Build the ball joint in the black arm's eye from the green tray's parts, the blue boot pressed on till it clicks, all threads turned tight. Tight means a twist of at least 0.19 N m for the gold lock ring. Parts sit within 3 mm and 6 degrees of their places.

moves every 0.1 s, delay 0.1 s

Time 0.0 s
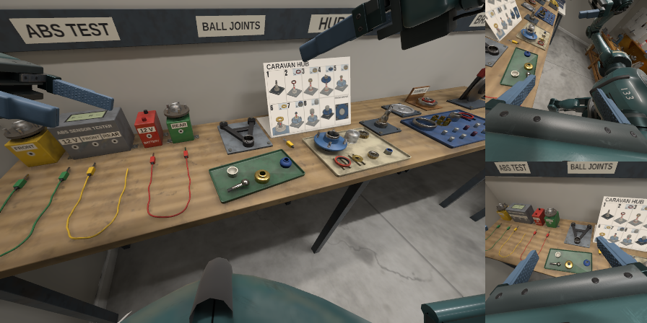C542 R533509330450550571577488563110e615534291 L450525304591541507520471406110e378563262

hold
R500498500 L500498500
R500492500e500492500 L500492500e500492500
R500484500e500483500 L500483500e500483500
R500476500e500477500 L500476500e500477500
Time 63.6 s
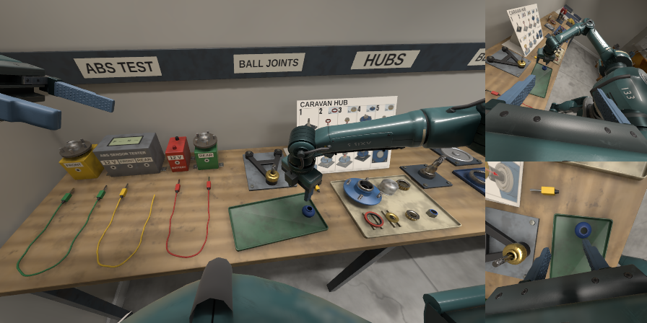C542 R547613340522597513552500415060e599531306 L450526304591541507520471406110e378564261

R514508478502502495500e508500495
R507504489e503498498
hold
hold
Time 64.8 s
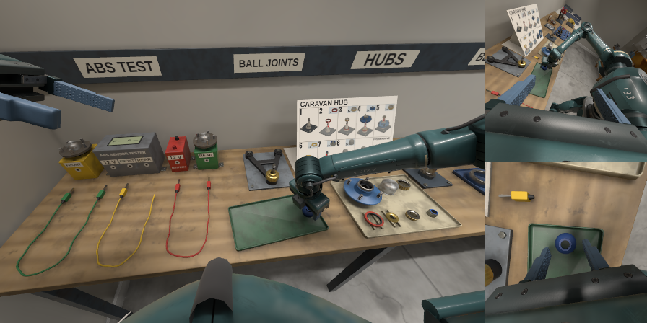C542 R555628334528595515550499414060e601537304 L450526304591541507520471406110e378563261

R503508501
hold
hold
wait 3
R499499501
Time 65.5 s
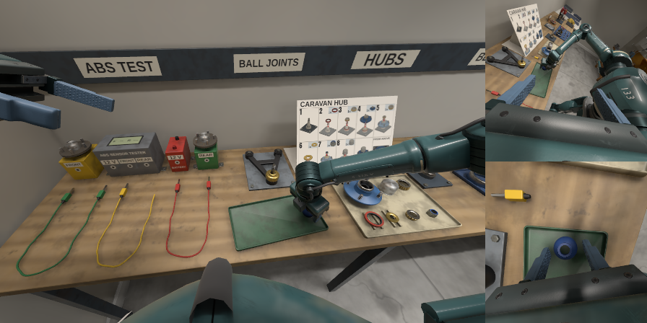C542 R556631335528595516550499414060e601539304 L450526304591541507520471406110e378563261

hold
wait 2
R500500500500500500468
hold
hold
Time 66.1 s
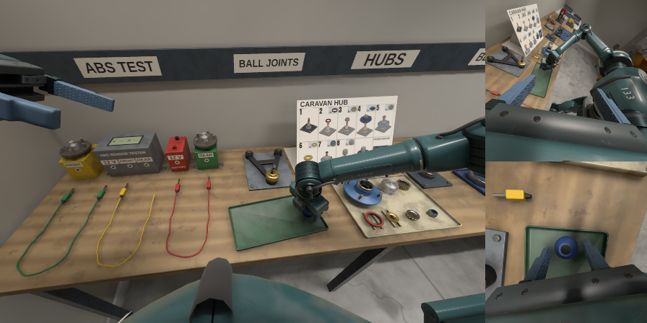C542 R556631335528595516550499414060e601539304 L450526304591541507520471406110e378563261

hold
hold
hold
R500494500500498500500
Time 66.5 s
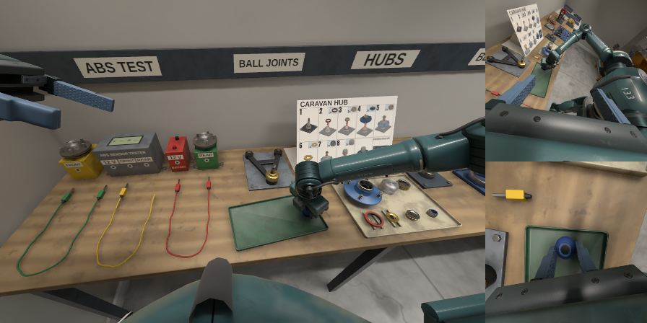C542 R556631335528595516550499414034e601539304 L450526304591541507520471406110e378563261

R500482500500496500500
R499467501500492500500
R499455502500488500495
R495453506500482500500
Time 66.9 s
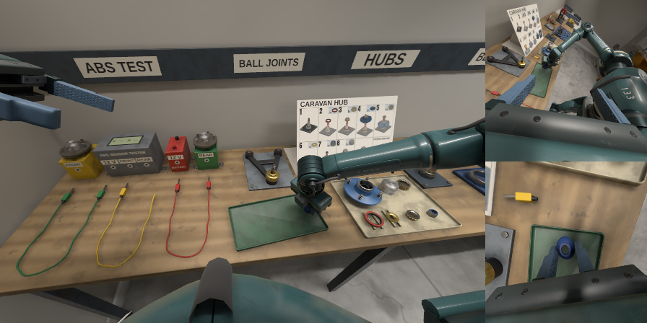C542 R556623335527595517555499417031e603536302 L450526304591541507520471406110e378563261

R489460512500474500500
R483472518500468500500
R479485521500466501500e495490502
R477492523501465501500
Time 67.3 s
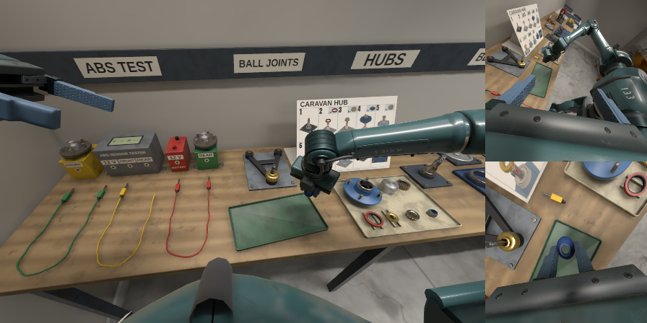C542 R551607339520595525580499441031e607528299 L450526304591541507520471406110e378563261

R476494523501464501500
R475495524501465500500
R472496526501466500500
R472498526500470501500
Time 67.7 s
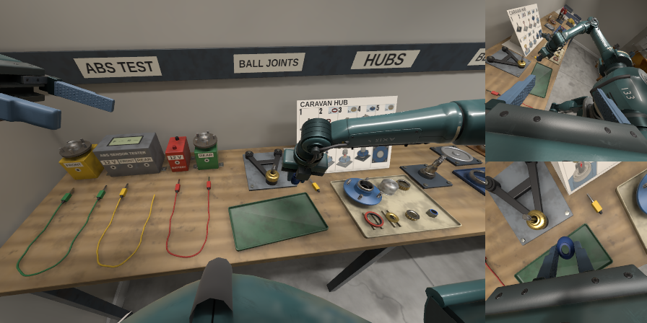C542 R541604349505595532599499487030e604527301 L450526304591541507520471406110e378563261

R476499522500478501500e484499511
R484500515501487500500
R493499507501494500500
hold
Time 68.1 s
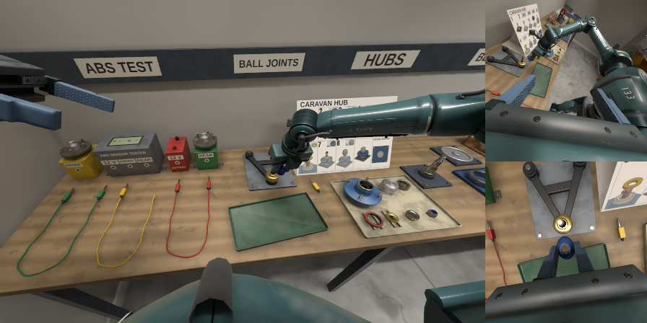C542 R532603358494595531598500520030e597527306 L450526304591541507520471406110e378564261

hold
hold
R500500500
R500500502
R498500511
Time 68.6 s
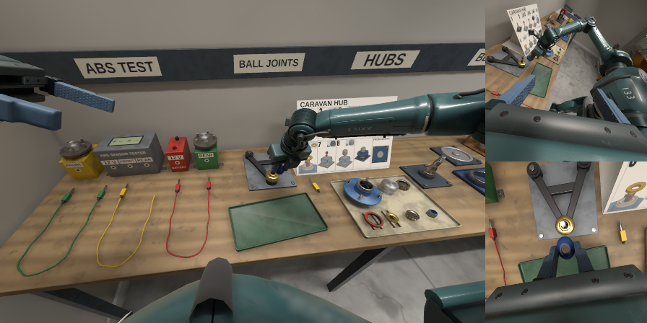C542 R531603358493595531598500521030e597527306 L450526304591541507520471406110e378564261

R496501520
R494504526
R495508526
R497513517
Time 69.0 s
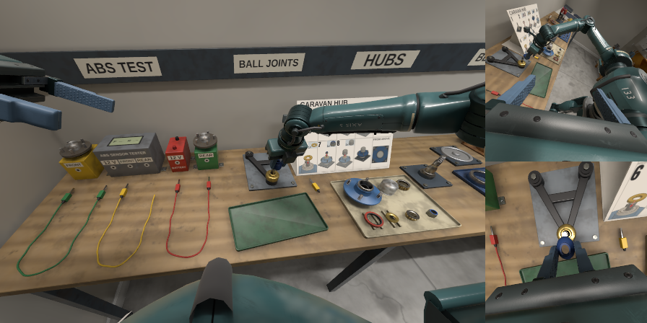C542 R530604365493595531598500521030e593528308 L450526304591541507520471406110e378564261

R499517506
R500512500
hold
hold
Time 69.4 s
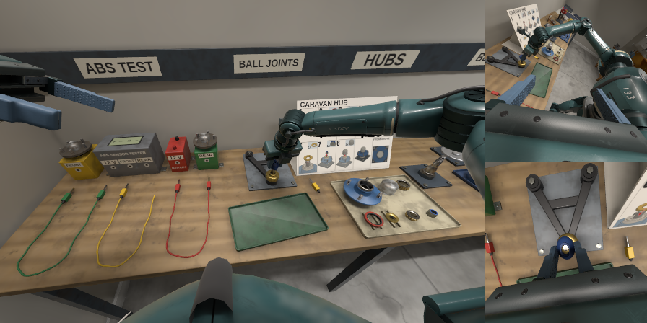C542 R529610370493595531598500521030e590532310 L450526304591541507520471406110e378564261

R499502500
R499504500
R499505500
R500504500
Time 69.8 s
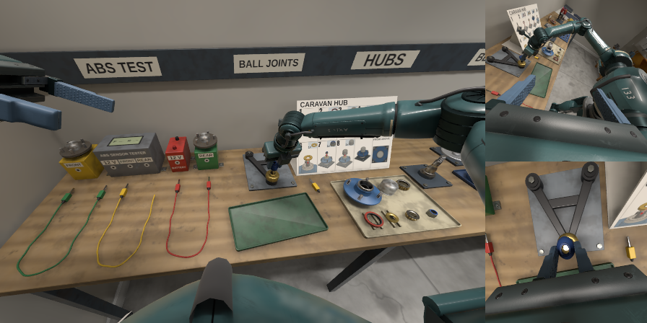C542 R529611369493595531598500521030e590532311 L450526304591541507520471406110e378564261

R500503500
R500502500
R500503500
R500504500
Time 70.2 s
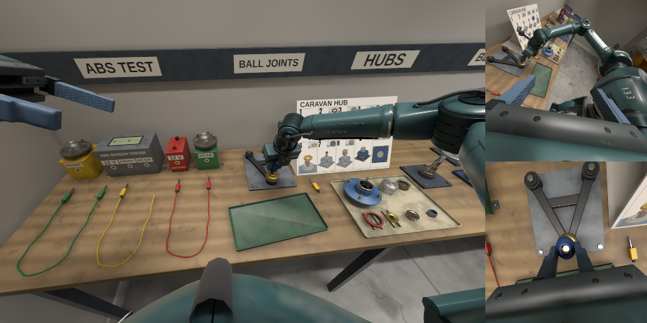C542 R529612369493595531598500521032e590533311 L450526304591541507520471406110e378564261

R500506500
R500507500500500500490
R501508500500500500490
R501508500
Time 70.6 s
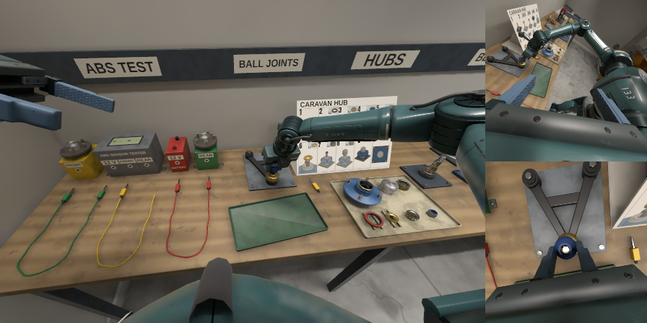C542 R529614369493595531598500521038e589534311 L450526304591541507520471406110e378564261

R501509500
R500509500
R500506500
hold
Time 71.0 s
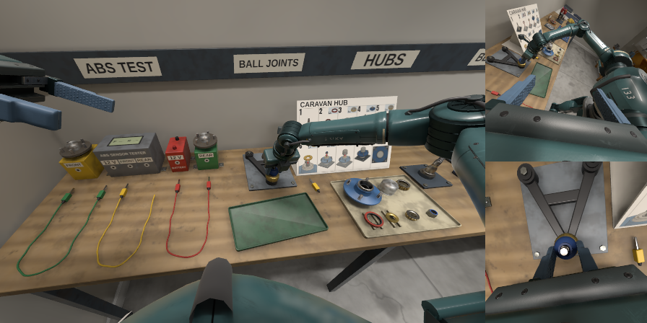C542 R529618370493595531598500521039e589536311 L450526304591541507520471406110e378564261

hold
R500503500
R500506500
R500509500
R500511500
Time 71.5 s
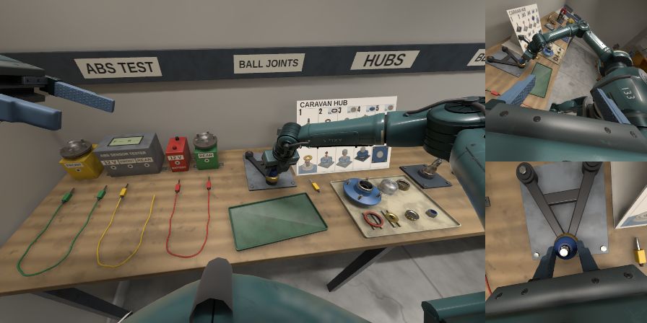C542 R529618370493595532598500521040e589537312 L450526304591541507520471406110e378564262

R500514500e496504502
R500516500
hold
hold
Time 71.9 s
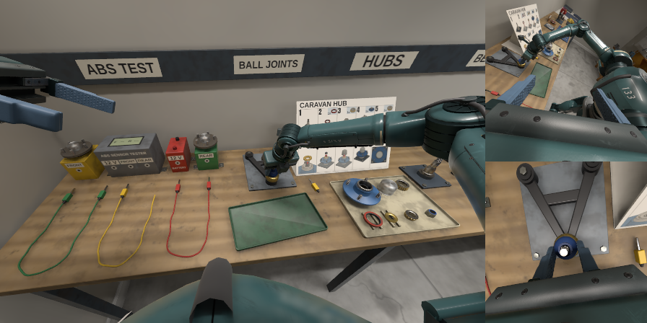C542 R529619371493594533598499521040e588537312 L450526304591541507520471406110e378564262

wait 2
R500509500
R500504500
R500500500
R499498500
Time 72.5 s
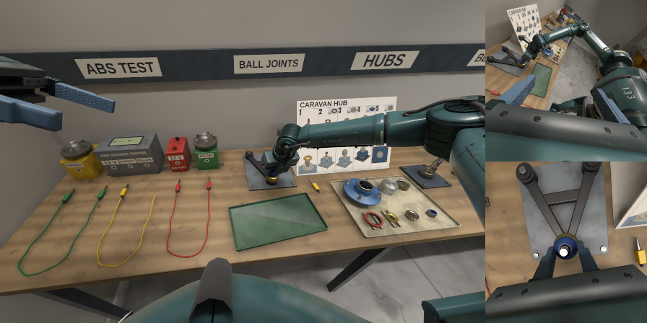C542 R529619370494594532598499521040e589536312 L450526304591541507520471406110e378564261

R499497500
hold
hold
R500500500500500500500
hold
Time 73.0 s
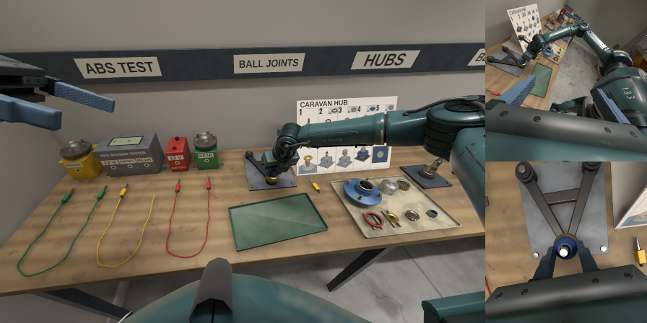C542 R529619369494595532598499521040e588536311 L450526304591541507520471406110e378564261

hold
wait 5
R500500500500500500520
hold
hold
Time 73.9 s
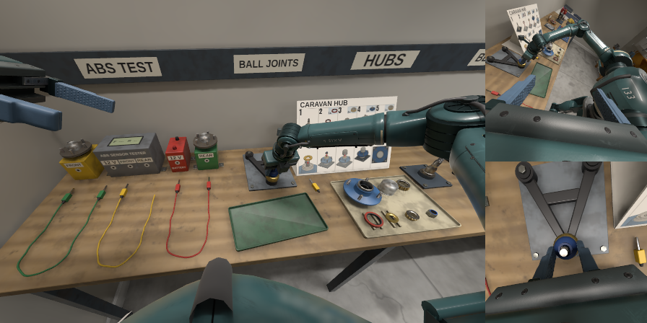C542 R529619370494595532598499521043e588536311 L450526304591541507520471406110e378564261

hold
R500498500
R500486500
R500473499
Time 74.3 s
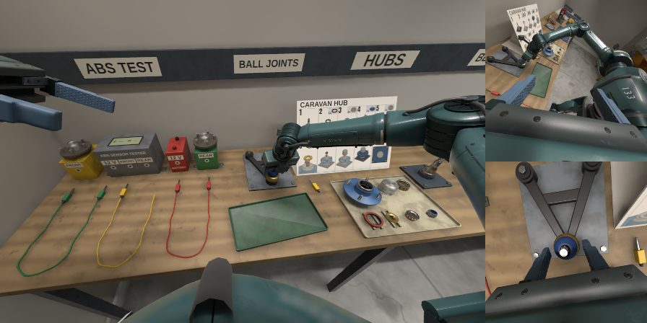C542 R529619370494595532598499521060e588536311 L450526304591541507520471406110e378564261

R503461496
R508456491
R517461479
R525471468
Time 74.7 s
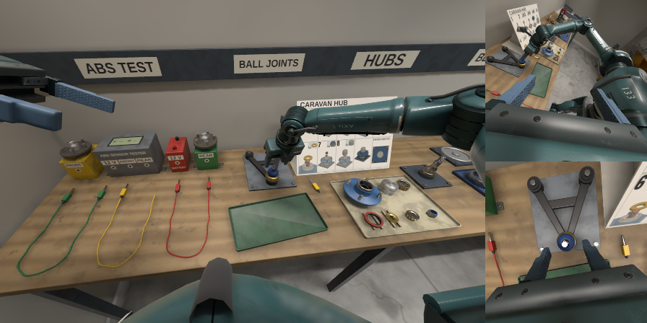C542 R530604368494595532598499521060e593529309 L450526304591541507520471406110e378564261

R530478464e537488471
R529481465e534491470
R522486472e528495474
R515491480499500500500
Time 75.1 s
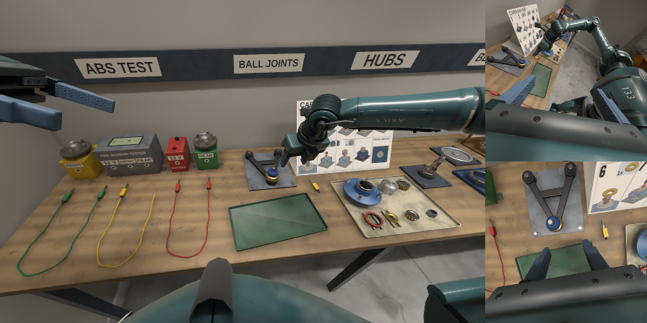C542 R542593354494594532598499521060e608524297 L450526304591541507520471406110e378564261

R508496491
R503499497
hold
hold
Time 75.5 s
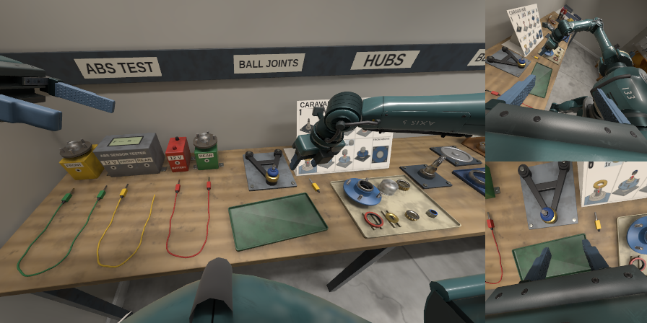C542 R546591349494595531598500521060e613524292 L450526304591541507520471406110e378564261

hold
hold
hold
R500501500
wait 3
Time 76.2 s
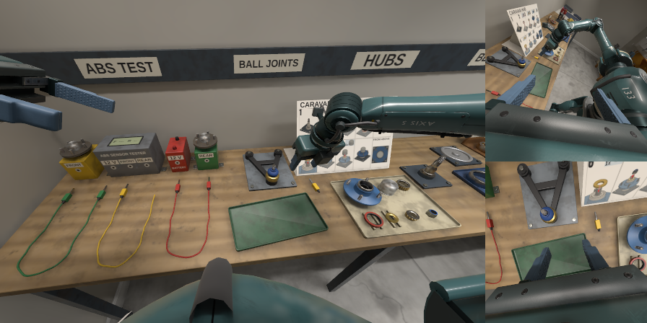C542 R546591349494595531598500521060e612524292 L450526304591541507520471406110e378564261

hold
hold
hold
hold
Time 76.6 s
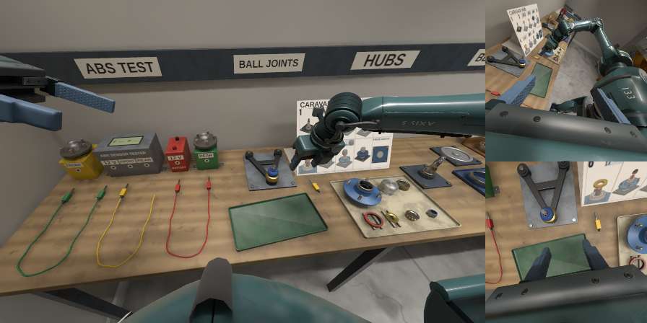C542 R546591349494595531598500521060e612524292 L450526304591541507520471406110e378564261

hold
hold
hold
hold
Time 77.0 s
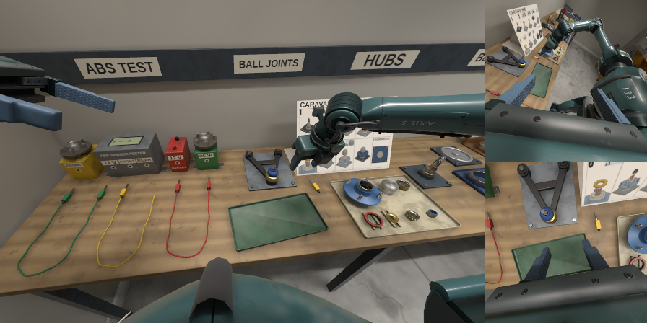C542 R546591349494595531598500521060e612524292 L450526304591541507520471406110e378564261

done
